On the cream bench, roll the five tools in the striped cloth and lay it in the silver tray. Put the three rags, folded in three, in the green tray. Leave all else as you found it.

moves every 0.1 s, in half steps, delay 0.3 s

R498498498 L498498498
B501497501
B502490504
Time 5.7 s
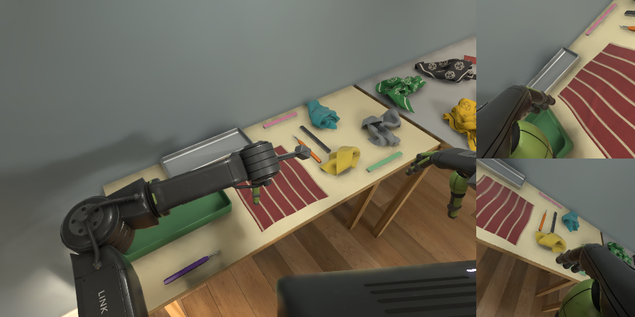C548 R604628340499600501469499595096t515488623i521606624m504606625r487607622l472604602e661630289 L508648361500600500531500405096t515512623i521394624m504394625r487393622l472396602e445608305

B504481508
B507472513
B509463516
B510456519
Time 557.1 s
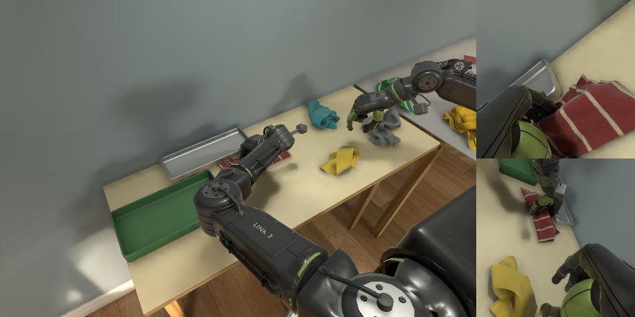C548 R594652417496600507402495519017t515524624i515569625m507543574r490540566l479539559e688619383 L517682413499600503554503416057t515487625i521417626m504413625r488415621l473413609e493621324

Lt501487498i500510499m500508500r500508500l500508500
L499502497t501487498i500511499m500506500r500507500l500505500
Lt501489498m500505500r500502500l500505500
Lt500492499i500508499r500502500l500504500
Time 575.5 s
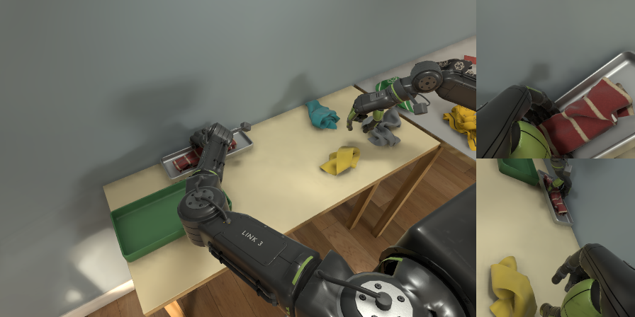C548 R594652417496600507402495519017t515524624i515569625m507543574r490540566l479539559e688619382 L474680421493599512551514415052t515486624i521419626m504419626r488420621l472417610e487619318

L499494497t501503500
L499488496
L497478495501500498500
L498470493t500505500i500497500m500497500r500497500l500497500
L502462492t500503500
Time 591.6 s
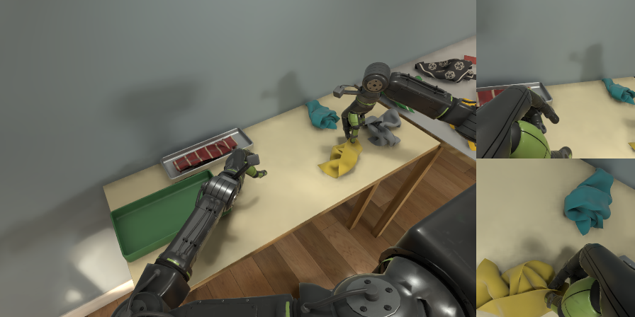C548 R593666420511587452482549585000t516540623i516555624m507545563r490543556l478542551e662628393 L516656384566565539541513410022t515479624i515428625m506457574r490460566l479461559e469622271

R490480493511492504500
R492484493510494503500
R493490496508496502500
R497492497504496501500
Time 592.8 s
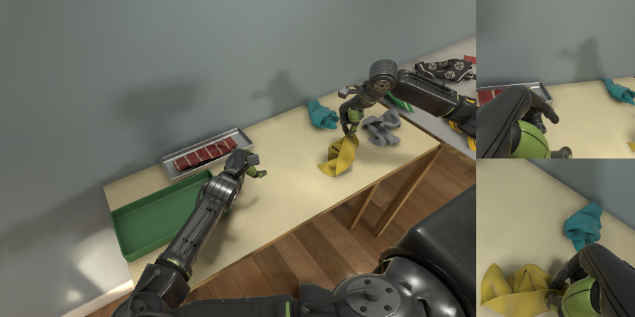C548 R588659419511594467470535589000t515539623i516555624m507545563r490543556l478542551e662627394 L516656384566565539541513410022t515479624i515428625m506457574r490460566l479461559e469622271

R494484492506494502500
R488476490509492505500
R483470488513488506500
R480462485517486507500
R474456481518484508500
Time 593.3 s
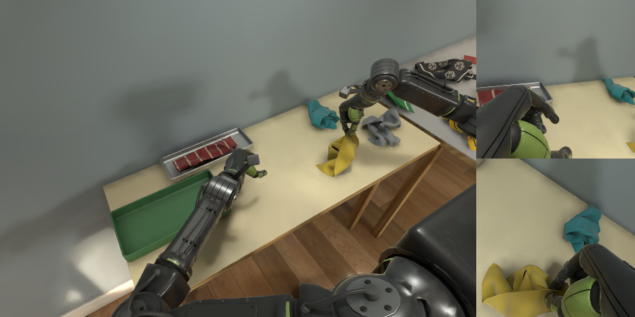C548 R587657418511595471467532589000t515539623i516555624m507545563r490543556l478542551e662626394 L516656384566565539541513410022t515479624i515428625m506457574r490460566l479461559e469622271

R471456480520484509500
R470458482520484510500
R472458483520484510500
R472460483520484510500 L503498499
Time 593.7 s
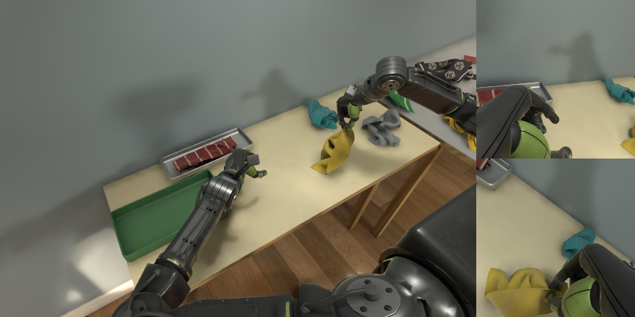C548 R582648415508598484456518588000t516539623i516555624m507545563r490543556l478542551e661625395 L516656384566565539541513410022t515479624i515428625m506457574r490460566l479461559e469622271

R469462484520484510500
R469462484520484510500
R469462484522486511500
R469466486520486510500
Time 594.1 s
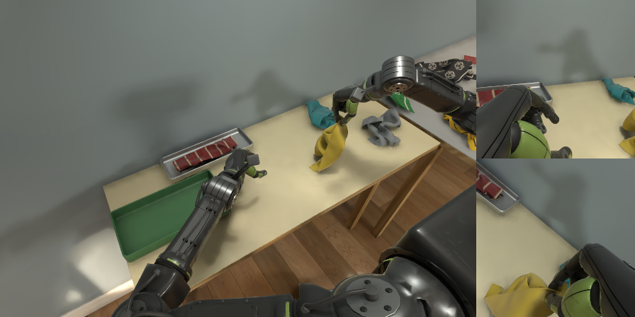C548 R576641413502600498446503584000t516540623i516555625m507545563r490543556l478542551e658623396 L516656384566565539541513410022t515479624i515428625m506457574r490460566l479461559e469622271

R472470489518488510500
R476476490514490509500
R482482490510492507500
R489488494508496507500
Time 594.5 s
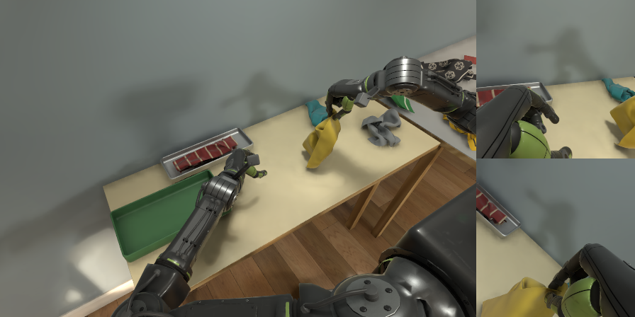C548 R568632410493599515436484575000t516540623i516555625m507545563r490543556l478542551e655622398 L516656384566565539541513410022t515479624i515428625m506457574r490460566l479461559e469622271

R495492496505498504500
hold
hold
hold
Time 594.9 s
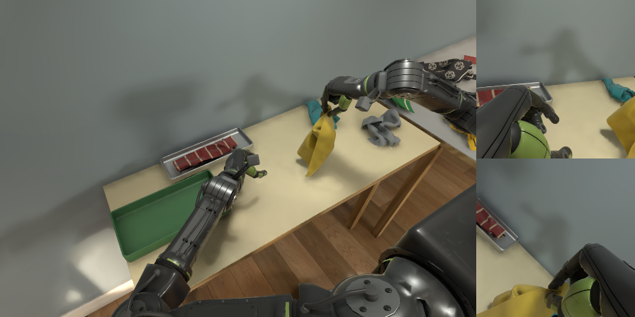C548 R563629409487597522434475571000t516540623i516555625m507545563r490543556l478542551e653622398 L516656384566565539541513410022t515479624i515428625m506457574r490460566l479461559e469622271

hold
hold
R504500499
hold
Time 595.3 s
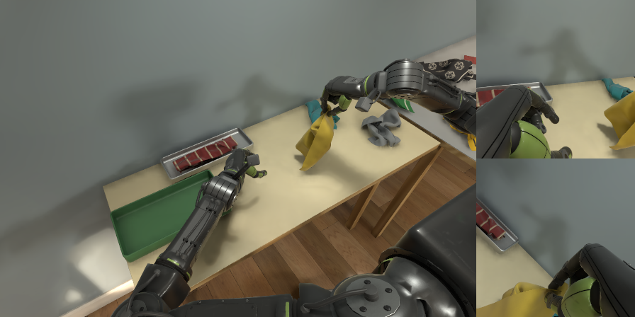C548 R563629409487597522434475570000t516540623i516555625m507545563r490543556l478542551e653622398 L516656384566565539541513410022t515479624i515428625m506457574r490460566l479461559e469622271

hold
hold
hold
hold
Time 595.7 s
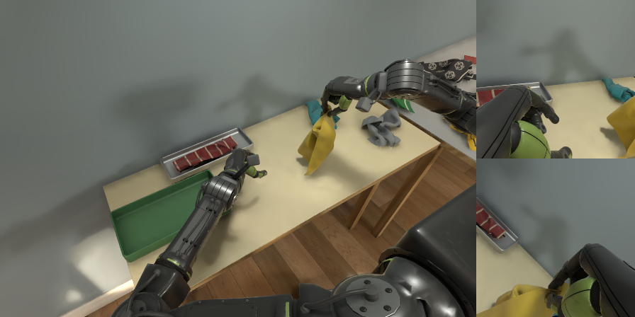C548 R564629409487597522434475570000t516540623i516555625m507545563r490543556l478542551e653622398 L516656384566565539541513410022t515479624i515428625m506457574r490460566l479461559e469622271

hold
hold
hold
hold
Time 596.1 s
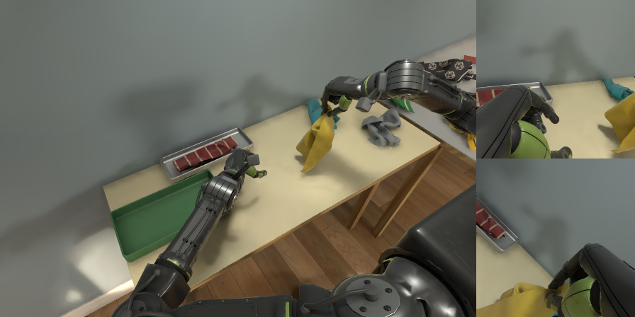C548 R564629409487597522434475570000t516540623i516555625m507545563r490543556l478542551e653622398 L516656384566565539541513410022t515479624i515428625m506457574r490460566l479461559e469622271

hold
hold
hold
hold
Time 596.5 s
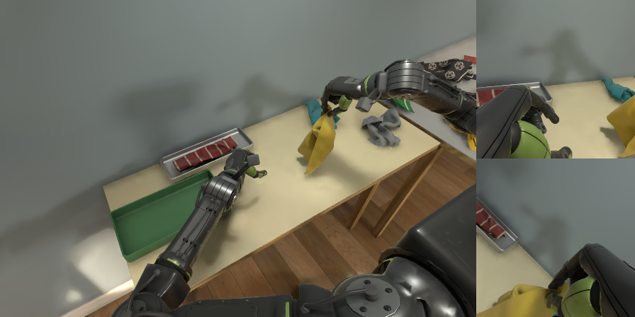C548 R564629409487597522434475570000t516540623i516555625m507545563r490543556l478542551e653622398 L516656384566565539541513410022t515479624i515428625m506457574r490460566l479461559e469622271

hold
hold
hold
hold
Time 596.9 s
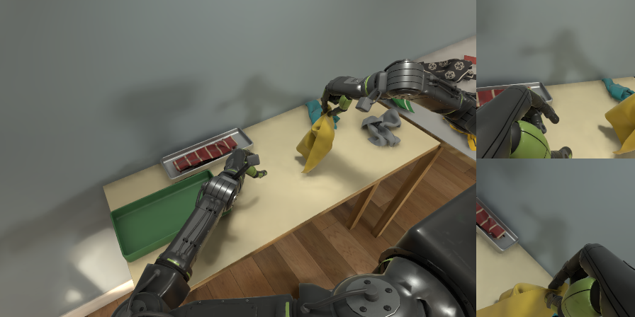C548 R564629409487597522434475570000t516540623i516555625m507545563r490543556l478542551e653622398 L516656384566565539541513410022t515479624i515428625m506457574r490460566l479461559e469622271

hold
hold
hold
hold
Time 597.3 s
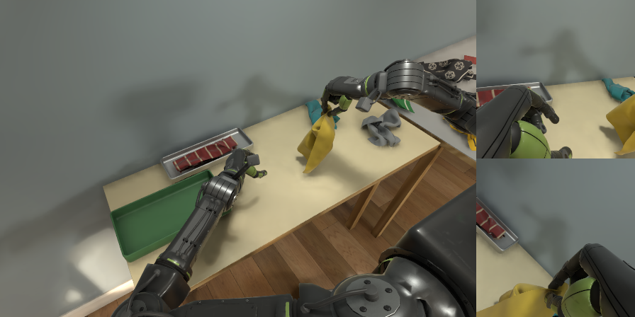C548 R564629409487597522434475570000t516540623i516555625m507545563r490543556l478542551e653622398 L516656384566565539541513410022t515479624i515428625m506457574r490460566l479461559e469622271

hold
hold
hold
hold
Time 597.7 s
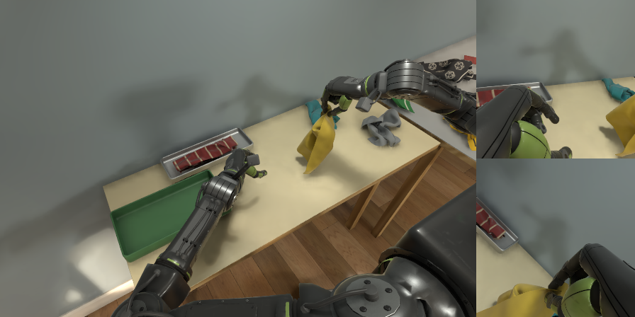C548 R564629409487597522434475570000t516540623i516555625m507545563r490543556l478542551e653622398 L516656384566565539541513410022t515479624i515428625m506457574r490460566l479461559e469622271

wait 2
R503496499 L504498499501500498500t500502500i500498500
R503494499502500501500 L508500500501498496500
R503492499 L512500502502498494500
R501492498502500501500 L518498503500498494500
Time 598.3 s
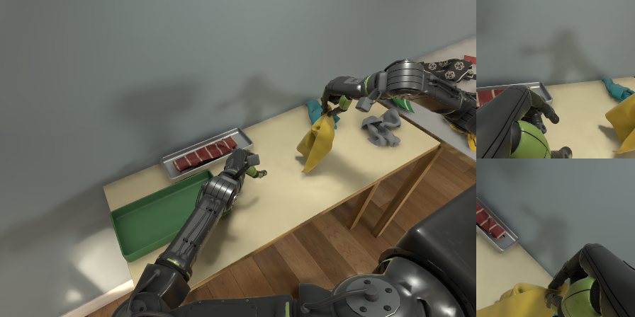C548 R564629409487597522434475570000t516540623i516555625m507545563r490543556l478542551e653622398 L516656384566565539541513410022t515479624i515428625m506457574r490460566l479461559e469622271

R501488498503500503500 L522500505500498492500
R501486498505500504500 L525502506503496490500
R503484497505500504500 L529504507504496489500
R503482497505500504500 L533502508502496486500
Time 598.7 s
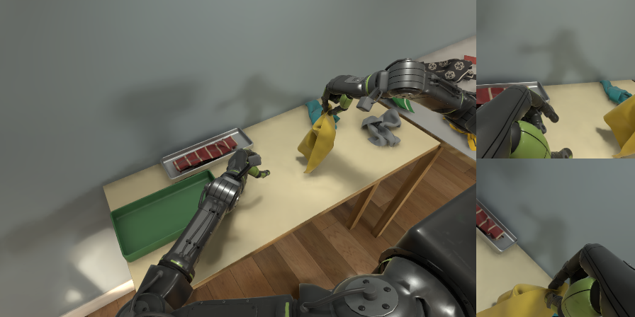C548 R564628409487596523434474570000t516540623i516555625m507545563r490543556l478542551e653622398 L517656384567562540542512410024t515480624i515426625m506457574r490460566l479461559e470625271

R503480499505500504500 L534502511502496486500
R501480498505500504500 L535504509502496486500
R501480498507500504500 L535506509502496486500
R501480496507500504500 L537506509502498486500
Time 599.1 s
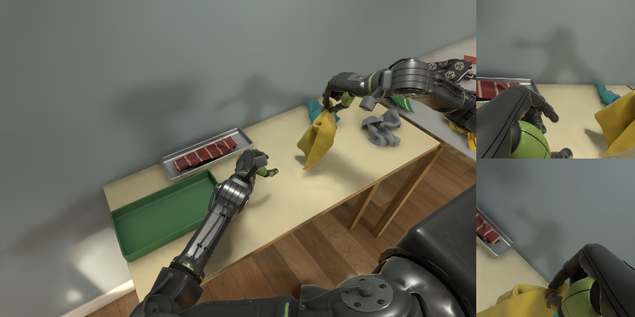C548 R564625409484595527434470569000t516540623i516555625m507545563r490543556l478542551e653621398 L524657386572555543546509412024t515480624i515426625m506457574r490460566l479461559e473632273

R503480497507500504500 L537506509502498486500
R503478497507500504500e501488503 L537506509502496486500
R501480496505500504500e501488503 L536506507502496488500e526532510
R501482498506500502500 L532506506501498490500e522526509
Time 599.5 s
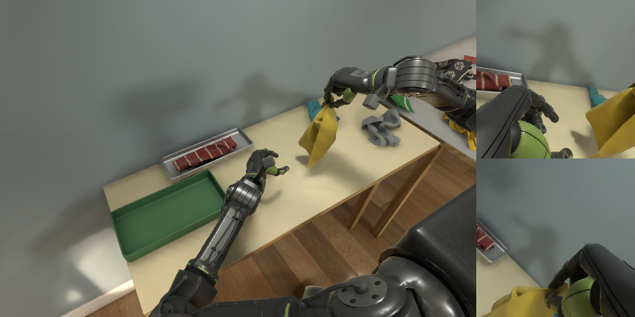C548 R564621409482593531435465568000t516540623i516555625m507545563r490543556l478542551e653620398 L531658389576547545548506413024t515480624i515426625m506457574r490460566l479461559e478640275

R501484498506500502500 L525504506500498492500
R501488496503500503500 L522504505500498492500
R501488498503500503500 L516500503
R501492498 L512500502501500496500
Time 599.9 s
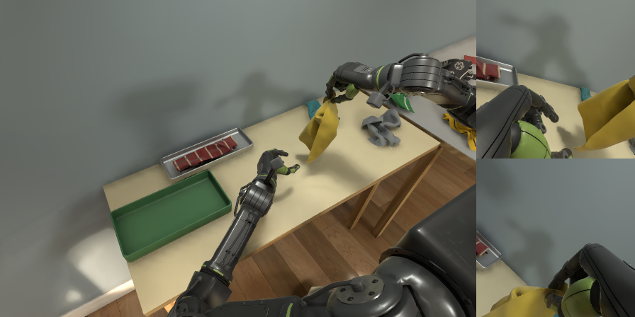C548 R564616409479591536436460566000t516540623i516555625m507545563r490543556l478542551e654618399 L539659391579538547551502414024t515480624i515426625m506457574r490460566l479461559e483648277

L506500500
hold
hold
hold
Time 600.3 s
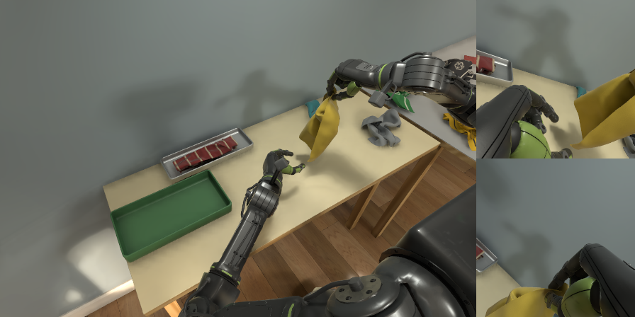C548 R564615409478590538437457565000t516540623i516555625m507545563r490543556l478542551e653618399 L543660392581534548551500414024t515480624i515426625m506457574r490460566l479461559e487652278

hold
hold
hold
hold
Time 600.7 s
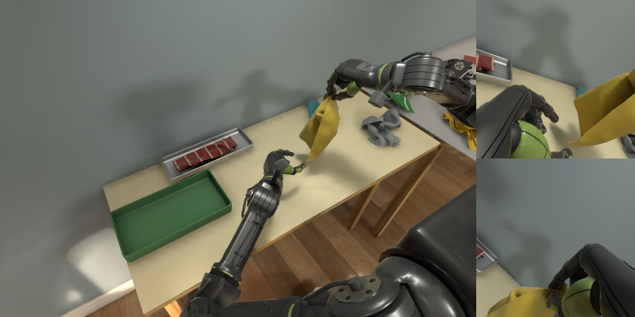C548 R564615409478590538437457565000t516540623i516555625m507545563r490543556l478542551e653618399 L543660392581534548551500414024t515480624i515426625m506457574r490460566l479461559e487652278

R501496498
R499496497
hold
hold
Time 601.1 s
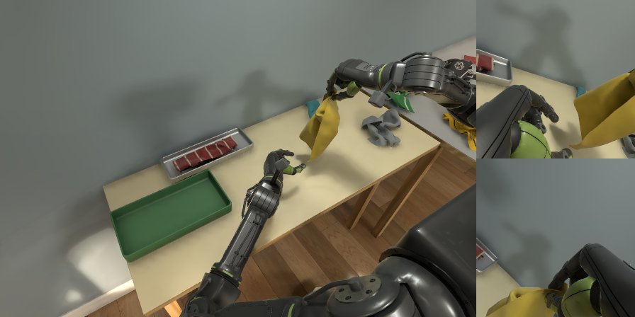C548 R564615409478590537437457565000t516540623i516555625m507545563r490543556l478542551e653618399 L543660392581534548551500414024t515480624i515426625m506457574r490460566l479461559e487652278

hold
hold
hold
hold
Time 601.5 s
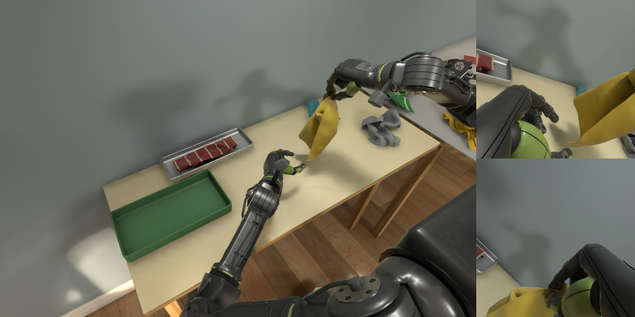C548 R564614409478590537437457565000t516540623i516555625m507545563r490543556l478542551e653618399 L543660392581534548551500414024t515480624i515426625m506457574r490460566l479461559e487652278

hold
hold
hold
hold
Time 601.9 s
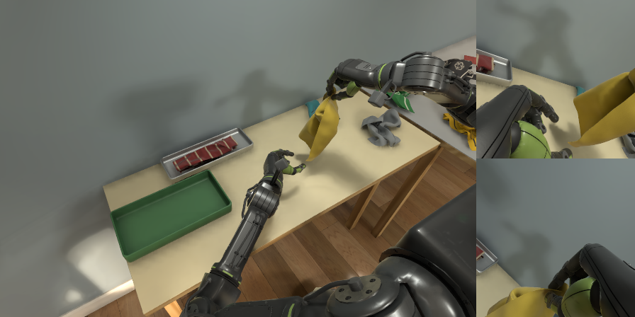C548 R564614409478590537437457565000t516540623i516555625m507545563r490543556l478542551e653618399 L543660392581534548551500414024t515480624i515426625m506457574r490460566l479461559e487652278

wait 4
L504498499t500498500i500501500
L509500499t500494499i500506499m500500499r500500499l500500499
L515502498t500498500i500501500m500500501r499500500l499500500
L519504500t500495500i500505500m500500499r500500499l500500499
L520504502t500500501i500500501m500500501r500500501l500500501
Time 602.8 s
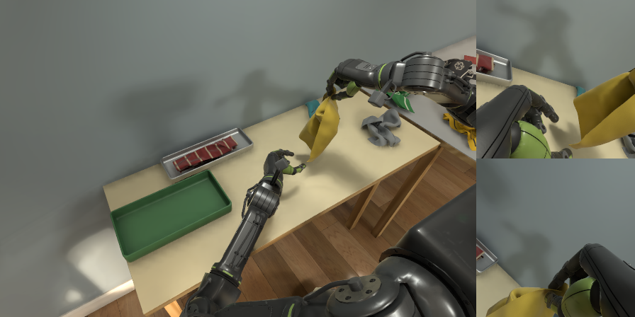C548 R564614409478590538437457565000t516540623i516555625m507545563r490543556l478542551e653618399 L543660392581534548551500414024t515480624i515426625m506457574r490460566l479461559e487652278

L524506503t500495499i500505499m500500499r500500499l501500499
L525508506t500503500i500498500m500500501r500500501l500500501
L527506508t500501500i500501500
L524506510t500497500i500504500m500500499r500500499l500500499
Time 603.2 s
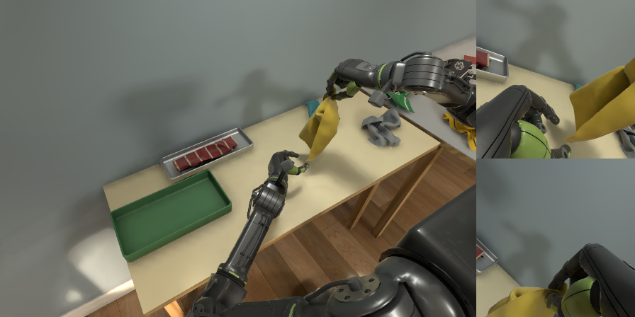C548 R564614409478590538437457565000t516540623i516555625m507545563r490543556l478542551e653618399 L547662393581534548551500414017t515476624i515430625m506457573r490460565l479461559e490655279

L524506510t500499500i499501500m499500500r500500501l501500500
L520504509t500497500i500503500r500500499
L517502507t500502501i500498501m500500501r500500501
L513502506
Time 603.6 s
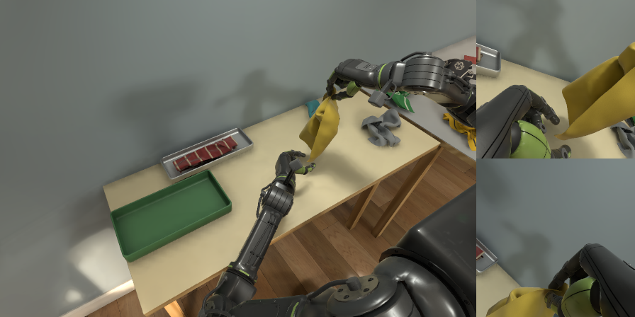C548 R564614409478590537437457565000t516540623i516555625m507545563r490543556l478542551e653618399 L553664395581534548551500414017t515476624i516431625m506457574r490460566l478461559e495659282

L510500503
hold
L501498498
hold
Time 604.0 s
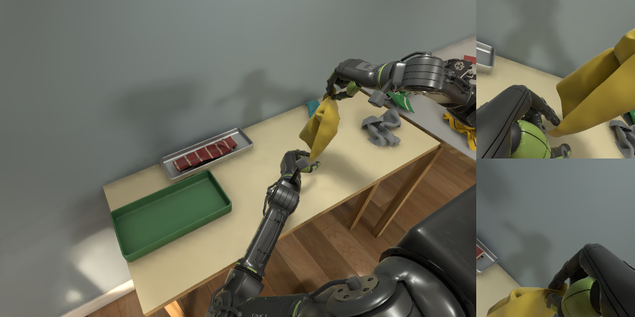C548 R564614409478590537437457565000t516540623i516555625m507545563r490543556l478542551e653618399 L556665397581534548551500414015t515475624i516432626m506457574r490460566l479461559e499661284

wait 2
Lt500493500i500507500
hold
Li500508499
Lt500494500i500508500
Lt500495500
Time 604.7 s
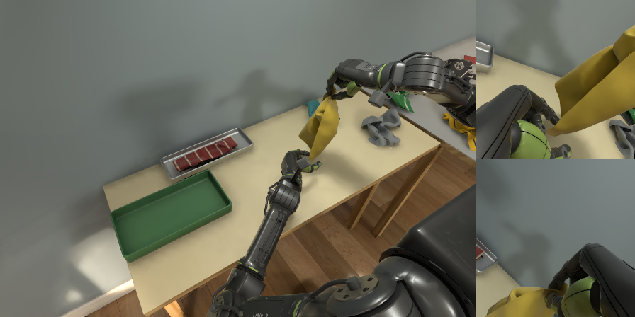C548 R564614409478590537437457565000t516540623i516555625m507545563r490543556l478542551e653618399 L557665397581534548551500414015t515475625i516432626m506457574r490460566l479461560e500661284

Lt500495500i501506500
Lt500494500i501508499
Lt500494499i501506499
Lt500494500i501506499
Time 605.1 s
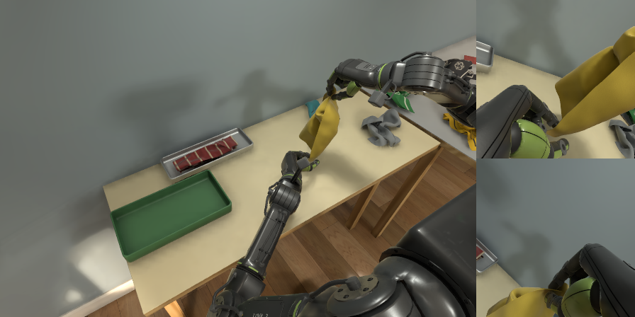C548 R564614409478590537437457565000t516540623i516555625m507545563r490543556l478542551e653618399 L557665397581534548551500414002t515466625i516442626m506457574r490460566l479461560e500661284

Lt500494499i501506498
Lt500493500i500502500
Lt500493498i501507498r500500499
Lt501489496i502512496m500500497r500500497l500500498
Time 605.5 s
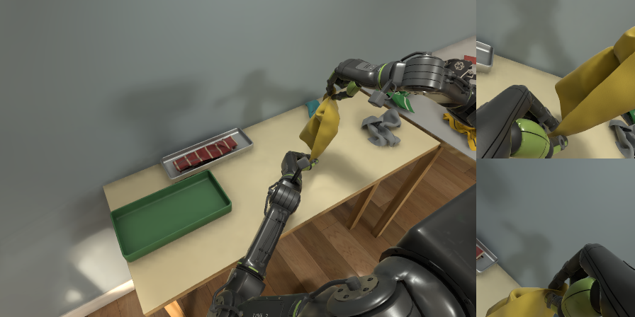C548 R564614409478590537437457565000t516540623i516555625m507545563r490543556l478542551e653618399 L557665397581534548551500414000t515462625i517448626m506457574r490460566l479461560e500661284

Lt501486494i503516494
Lm500500497r500500497l501500497
Lm500500497r500500497
Lm500500497r500500497l501499497
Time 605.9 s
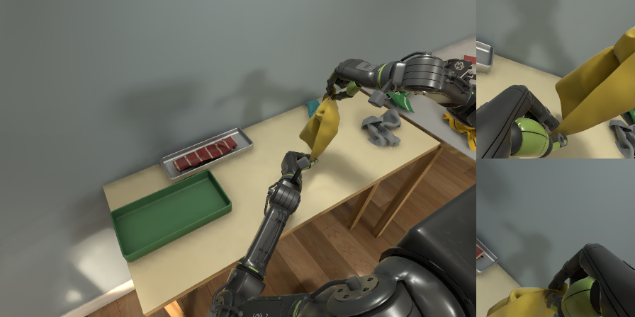C548 R564614409478590537437457565000t516540623i516555625m507545563r490543556l478542551e653618399 L557665397581534548551500414000t515461626i516448626m506457574r490460565l479461559e500661284

Lm500500497r500500497
Lm500500497r500500497l500500498
Lm500500497r500499497l500500498
Lm500500497l500500498
Lm500500497r500499498l500499498
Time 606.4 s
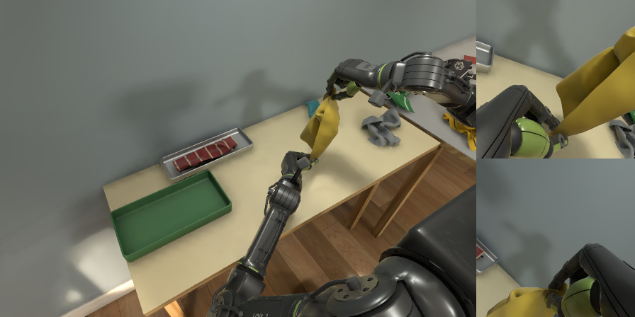C548 R564614409478590537437457565000t516540623i516555625m507545563r490543556l478542551e653618399 L557665397581534548551500414000t516461625i518448626m506457568r490460560l479460554e500661284

Lm500499498
Lr499499499l500499499
Lm500499499l500499499
R503500499499500502500 L495496496m500499499r499499499
R506502500496500505500 L490494493r500498499
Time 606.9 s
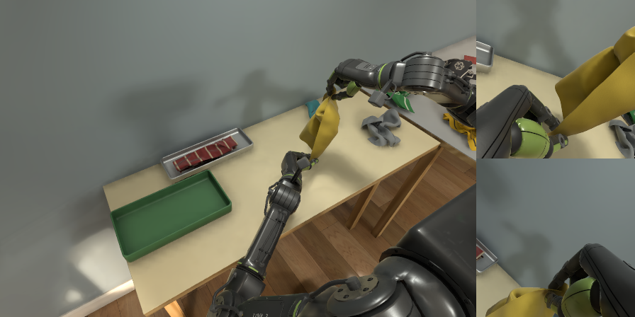C548 R564614409478590537437457565000t516540623i516555625m507545563r490543556l478542551e653618399 L557665397581534548551500414000t516461625i518448626m506456563r490459557l479459552e500661284

R510504501492502506500 L483490488499500502500
R512506502489502509500 L476486484
R513510504486502512500 L470482482497500503500
R517514505483500514500 L466480481496500505500e459468489
R519516506483500514500 L468478482496500505500
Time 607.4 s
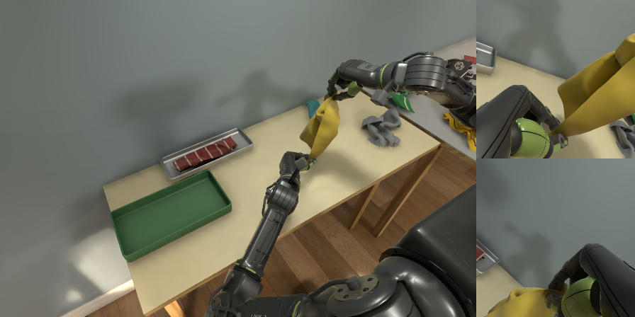C548 R565615409475590535439458567000t516540623i516555625m507545563r490543556l478542551e655619398 L555664396580535548551500414000t516461625i518448626m506455563r490457556l478459551e498660283

R519518506483502514500 L470476482498502506500
R517518505481502513500 L473474485498502506500
R515518505481500513500 L475472486496500505500
R515520505481500515500t501508498 L476468488496498505500
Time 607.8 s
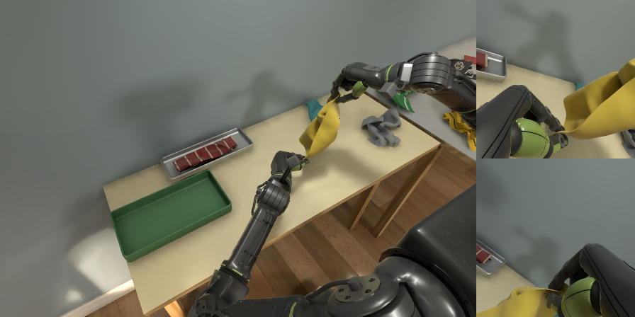C548 R568619411467591524443460572000t516540623i516555625m507545563r490543556l478542551e664622395 L548660393579538548552500414000t516461625i518448626m506455563r490457556l478459551e490654280

R515522505481500513500 L478468489498498506500
R515524505481500513500 L481466488498498508500
R515524505481500513500t501509497e541498475 L481464488498498508500
R515526505481498513500i502491497 L482460490500498508500
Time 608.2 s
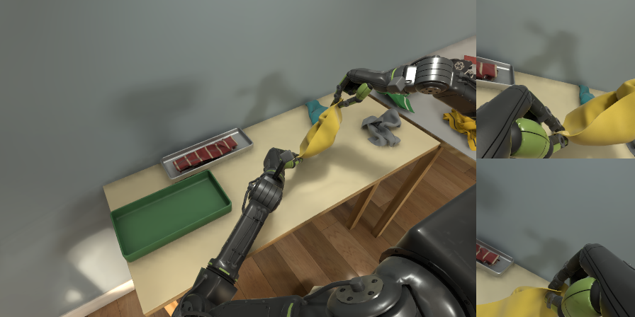C548 R571623412457590511447466578000t516540623i516555625m507545563r490543556l478542551e673624390 L542655390577543547552500414000t516461625i518448626m506455563r490457556l478459551e484648279

R513526504481498513500 L484462491500496508500
R511524504482500509500 L489464494498496508500
R510520503485500508500 L491470495498496506500
R506514500489498507500 L493476496499496504500
